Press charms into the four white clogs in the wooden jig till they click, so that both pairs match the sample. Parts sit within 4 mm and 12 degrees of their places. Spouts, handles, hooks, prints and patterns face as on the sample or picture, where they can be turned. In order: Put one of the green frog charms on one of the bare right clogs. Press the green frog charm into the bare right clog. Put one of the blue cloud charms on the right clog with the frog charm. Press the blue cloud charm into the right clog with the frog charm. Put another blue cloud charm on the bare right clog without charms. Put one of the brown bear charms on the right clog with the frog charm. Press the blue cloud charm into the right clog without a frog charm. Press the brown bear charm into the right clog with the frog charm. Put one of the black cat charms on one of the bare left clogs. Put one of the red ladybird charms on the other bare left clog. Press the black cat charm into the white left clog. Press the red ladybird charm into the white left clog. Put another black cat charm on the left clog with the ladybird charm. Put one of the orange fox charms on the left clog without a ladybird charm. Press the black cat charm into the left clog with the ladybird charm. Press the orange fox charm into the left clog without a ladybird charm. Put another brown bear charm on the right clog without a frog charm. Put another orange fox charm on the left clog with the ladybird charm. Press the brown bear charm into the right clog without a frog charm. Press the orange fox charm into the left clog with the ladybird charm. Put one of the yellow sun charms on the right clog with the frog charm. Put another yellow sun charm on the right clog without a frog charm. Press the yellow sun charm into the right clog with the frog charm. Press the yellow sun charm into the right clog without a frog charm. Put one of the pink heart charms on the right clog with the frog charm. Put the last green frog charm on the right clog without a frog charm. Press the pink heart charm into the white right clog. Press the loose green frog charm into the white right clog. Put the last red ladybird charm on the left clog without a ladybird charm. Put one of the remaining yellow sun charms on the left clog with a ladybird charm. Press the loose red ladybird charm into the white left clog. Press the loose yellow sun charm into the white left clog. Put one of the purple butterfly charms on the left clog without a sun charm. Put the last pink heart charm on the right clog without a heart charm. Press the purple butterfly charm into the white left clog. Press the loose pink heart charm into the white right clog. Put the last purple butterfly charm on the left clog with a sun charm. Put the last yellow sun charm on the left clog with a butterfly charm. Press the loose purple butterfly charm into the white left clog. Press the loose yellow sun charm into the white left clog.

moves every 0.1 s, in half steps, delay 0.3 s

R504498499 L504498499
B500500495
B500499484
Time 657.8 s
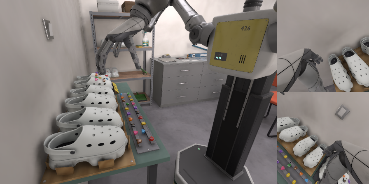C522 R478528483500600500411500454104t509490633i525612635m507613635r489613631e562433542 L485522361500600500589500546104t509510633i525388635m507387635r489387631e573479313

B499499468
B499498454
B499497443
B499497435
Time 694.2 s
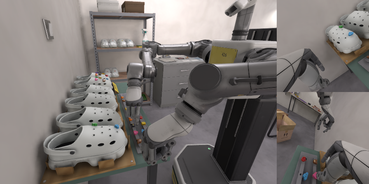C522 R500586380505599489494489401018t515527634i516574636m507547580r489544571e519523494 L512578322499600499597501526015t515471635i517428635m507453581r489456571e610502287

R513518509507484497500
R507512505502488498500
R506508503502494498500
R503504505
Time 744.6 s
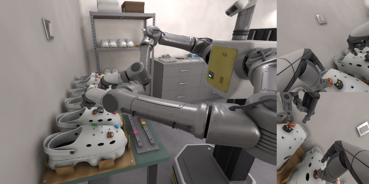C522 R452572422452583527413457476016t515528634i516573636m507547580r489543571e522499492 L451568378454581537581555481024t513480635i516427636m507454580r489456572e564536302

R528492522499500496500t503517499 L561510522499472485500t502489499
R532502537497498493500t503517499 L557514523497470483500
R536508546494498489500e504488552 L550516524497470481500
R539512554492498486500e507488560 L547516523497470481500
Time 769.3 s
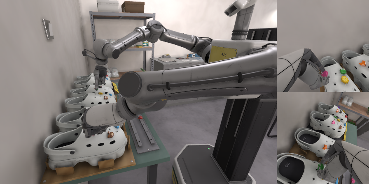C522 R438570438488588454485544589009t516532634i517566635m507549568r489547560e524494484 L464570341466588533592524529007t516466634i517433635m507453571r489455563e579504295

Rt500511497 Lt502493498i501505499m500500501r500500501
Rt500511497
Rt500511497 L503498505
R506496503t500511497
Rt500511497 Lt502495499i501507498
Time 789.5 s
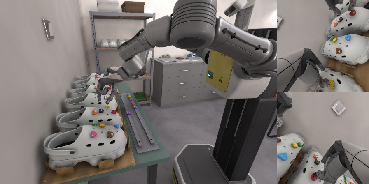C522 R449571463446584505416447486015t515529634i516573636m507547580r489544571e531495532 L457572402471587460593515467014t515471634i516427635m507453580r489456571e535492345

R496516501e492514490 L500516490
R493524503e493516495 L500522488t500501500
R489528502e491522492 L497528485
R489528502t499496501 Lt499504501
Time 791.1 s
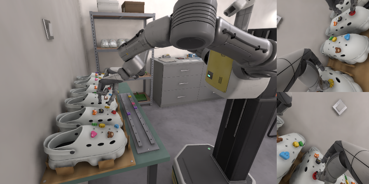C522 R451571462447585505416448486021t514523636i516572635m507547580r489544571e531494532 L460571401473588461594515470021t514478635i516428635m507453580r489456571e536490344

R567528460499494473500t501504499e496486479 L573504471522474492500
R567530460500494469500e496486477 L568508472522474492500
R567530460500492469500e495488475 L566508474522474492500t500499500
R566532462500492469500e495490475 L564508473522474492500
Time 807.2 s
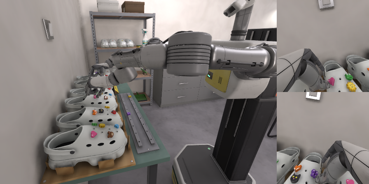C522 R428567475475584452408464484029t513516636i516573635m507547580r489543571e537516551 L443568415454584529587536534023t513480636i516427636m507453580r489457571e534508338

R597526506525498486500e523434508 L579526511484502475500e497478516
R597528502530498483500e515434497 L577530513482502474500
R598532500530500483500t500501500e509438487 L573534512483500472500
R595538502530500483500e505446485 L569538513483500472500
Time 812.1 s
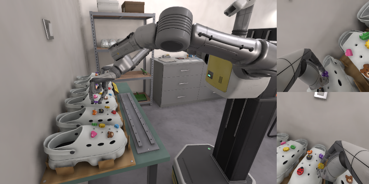C522 R442573477483588455406471479008t516534634i517568635m507548568r489546560e541511557 L449570397486587453591530529007t516466634i517435635m507451568r489454560e528495365

L504498499
R503496496
hold
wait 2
R503506494500500502500 L501504492498498502500
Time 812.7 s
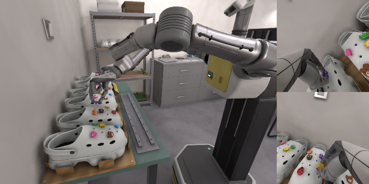C522 R442573477483588455406471479008t516534634i517568635m507548568r489546560e541511557 L450570397486587453591530529007t516466634i517435635m507451568r489454560e528495365

R502512490499502504500 L500510488
R500516488499502504500 L498512487498498502500
R500514490 L498512487
R501510492 L500510490
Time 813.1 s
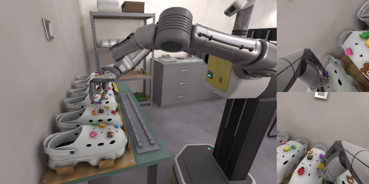C522 R442574476482588455407470480008t516534634i517568635m507548568r489546560e541514557 L449571396486586451590531529007t516466634i517435635m507451568r489454560e528496365

R501506494 L501506494
hold
hold
hold
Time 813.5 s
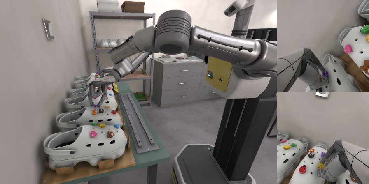C522 R441577474481587455407469480008t516534634i517568635m507549568r489546560e541518557 L449573394486586451590532530007t516466634i517435635m507451568r489454560e528498365

Rt501505499i501495499 L503498496500500502500t501494499i501506499
R502498498500500502500t500501500i500499500 Lt500501500i500501500
Rt500499500i500501500 Li500499500
hold
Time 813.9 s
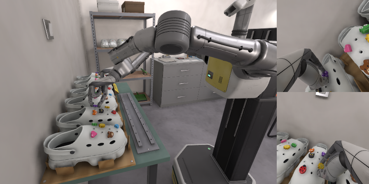C522 R441577474480587455407469480009t516534634i517568635m507549568r489546560e541518557 L449573394485586451590533530007t516467634i517435636m507451568r489454560e528498365

Rt500499500i500501500 Lt500500499i500499500
Rt500499500i500501500 Lt500501500i500499500
R504496499t500497500i500503500 L502498498t499504500i499496500
R504492501i500503500 L504494503
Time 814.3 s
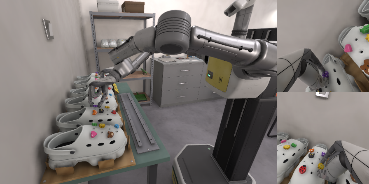C522 R441577474480587455407468480011t516532634i517570636m507549568r489546560e541519557 L449573394485586451590533530010t515468634i517433636m507451568r489454560e528498365

R505482507500502502500m500499503r500499503 L507482507499502504500
R504472511497504507500t500499500m500499507r500499506 L504474511499504508500t500499500m500499503r500502504
R486472508496504511500t500499500m499498508r500499506 L491472502496506511500m500502507r500501506
R467478500496504511500m499499508r500499506 L477476492495506513500m500504507r500501506
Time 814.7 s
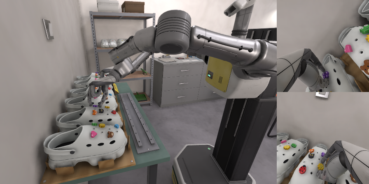C522 R441576475479587455407468481015t515530634i517573636m507548568r489546561e542519558 L449572395484585450590534529015t515472634i516430636m507451568r489454560e528496365

R474488495i499500500m500500502r500499505 L480486488497504507500m499501507r500501506
Rm500500502r500499504 Lr500501505
R502496500500502502500m500500502 Lm500499504r500501504
R504496501
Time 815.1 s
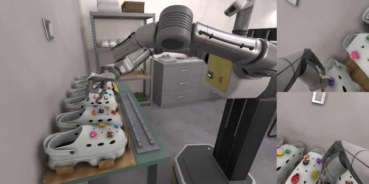C522 R436571476472584453409461484015t515529634i517573636m507546577r489544569e541523558 L445567395476582449588541525012t515470634i516429636m507454575r489456567e529494365

Lm500500502
R501500496m500501502 Lm500500502
R501506494 L501508494
R501512492 L501516492
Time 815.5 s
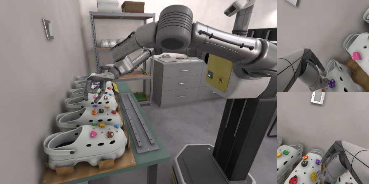C522 R436571476471584453409461485015t515529634i516574636m507546579r489544571e542524558 L445567395476582449588541524013t515470634i516429636m507453579r489457571e529494365

R504516491 L502516490
R504518491 L502516490
R502524488 L500522488
R499528485t499496501 L499526485t499504501
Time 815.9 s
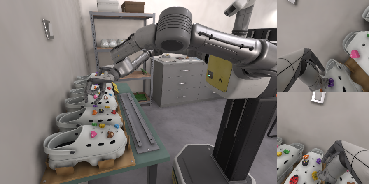C522 R437573476471583453409460485014t515530634i516573636m507547580r489544571e541526558 L445569394476582449588541524011t515468634i516429636m507453580r489457571e528496365

Rt499493502 L497526485t499506502
Rt498491503 Lt498509502
Rt498489503 L494522487500500500500t498510503
Rt498488503 Lt498512503
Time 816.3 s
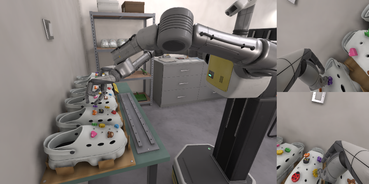C522 R438574476471583453409460485009t516535632i516573636m507547580r489544571e541527558 L446570394475582449588541524006t516464632i516429636m507453580r489457571e528497365

Rt497485503i500501500 L494520487t497514503i500499500
R496516489t496480502i500504500 L496512491t496519503i500495500
R499508494t496475502i500508500 L496502497t496525502i500492500
R504492501t496473501e505486505 L504486503t495529501i500491500e497500506
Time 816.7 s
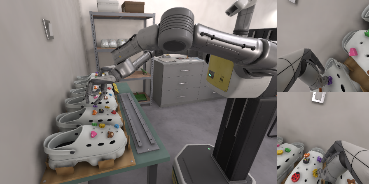C522 R437574476471583453409461485010t516534633i516574636m507547580r489544571e541527557 L446570394476583449588541525007t516464633i516429636m507453580r489457571e528497364

R513476509502500498500t496473501i500504500e508464510 L517472507502500500500t495529500e505484497
R526458513509500496500t497478500e509432506 L540460495506502499500t498515499e515464474
R538446515516500493500t501503500e509398498 L560452483511504494500t501493500
R545448509522498490500t502513500e508374481 L576456464520504490500t502487500
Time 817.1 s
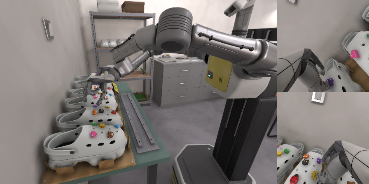C522 R437572476473584453409462484038t512511635i516581636m507547581r489544571e542522558 L446568394476583450588540525038t512490634i516420636m507453581r489457571e529495363

R542458504525498484500t502515500 L584462453527504485500t502487500
R538462505528500483500 L583468449530504483500
R538464505528500483500e509376443 L579472450530506481500
R539468507528500483500e512392439 L579474450530506481500
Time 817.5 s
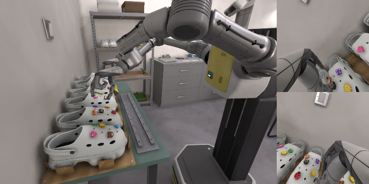C522 R446562479480592466406472479032t513516634i516581636m507547581r489544571e545497556 L462559389480591462591531527030t513483634i516419636m507453581r489457571e538485346

R542470506527500485500e512404437 L581476450530504481500
R542472504527500487500e514426450 L581480450528504483500
R542476502523500486500e511450465 L576484453525504484500
R540484504519500487500e509474483 L565492459519504487500
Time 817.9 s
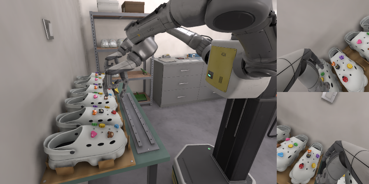C522 R454556482491598484404487475029t513520634i516581636m507547581r489544571e549474546 L479554379491598484595513528028t514480634i516419636m507453581r489457571e553481323

R536490505514500492500e506492499 L548498470512502492500
R526500503509500496500e499504504 L532504484507502495500
R512506502505500497500e492510500 L518508493
R504506501e490510498 L507506495502500498500
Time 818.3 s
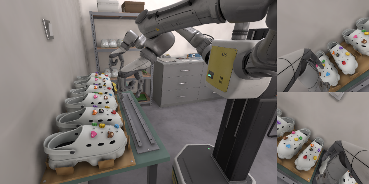C522 R463552483498600498403498474029t513520634i516581636m507547581r489544571e552467544 L493552371499600498596502527028t514480634i516419636m507453581r489457571e568483309

L502502498
hold
R504498501
hold
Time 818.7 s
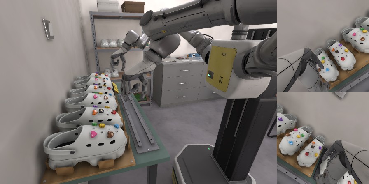C522 R464553483500600500403500474029t513520634i516581636m507547581r489544571e552468545 L495553370500600500597500526028t514480634i516419636m507453581r489457571e571484307

hold
R502500502 L502498502
R501500504
L502498502
hold
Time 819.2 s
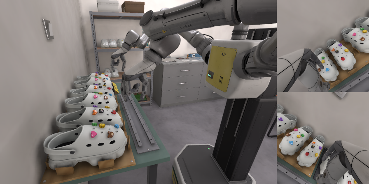C522 R465553483500600500403500474029t513520634i516581636m507547581r489544571e552468545 L495553370500600500597500526028t514480634i516419636m507453581r489457571e571484307

hold
hold
hold
hold
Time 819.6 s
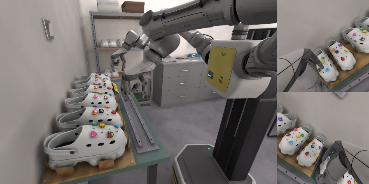C522 R465553484500600500403500474029t513520634i516581636m507547581r489544571e552469545 L495553370500600500597500526028t514480634i516419636m507453581r489457571e570484307

hold
hold
hold
hold
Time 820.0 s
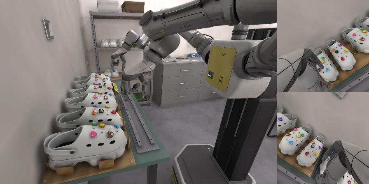C522 R465553484500600500403500474029t513520634i516581636m507547581r489544571e552469546 L495553370500600500597500526028t514480634i516419636m507453581r489457571e570484307

hold
hold
hold
hold
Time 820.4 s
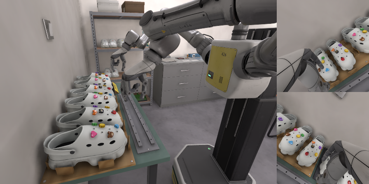C522 R465553484500600500403500474029t513520634i516581636m507547581r489544571e552469546 L495553370500600500597500526028t514480634i516419636m507453581r489457571e570484307

done
